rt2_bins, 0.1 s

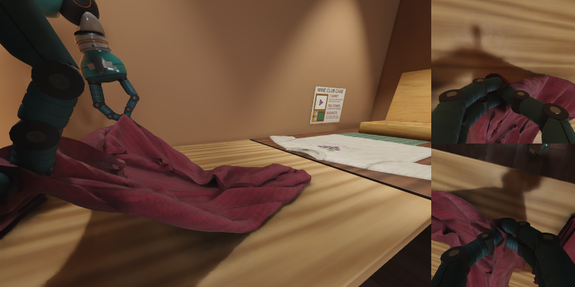R 274 122 185, 26 -2 -97, -60 78 -18, 0, tips 0 -9 146, 12 7 148, -12 8 147. L 586 246 192, 13 -18 -97, 37 -90 22, 0, tips 0 6 142, 12 -9 145, -12 -7 145. Base. Head 0 14. Camera 196 0 213, 97 0 -24, 0 -100 0

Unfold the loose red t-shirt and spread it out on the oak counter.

0 128 128 136 128 127 128 255 128 128 128 128 128 128 128 128 128 128 128 136 128 128 128 255 128 128 128 128 128 128 128 128 128 128 128 128 128 128
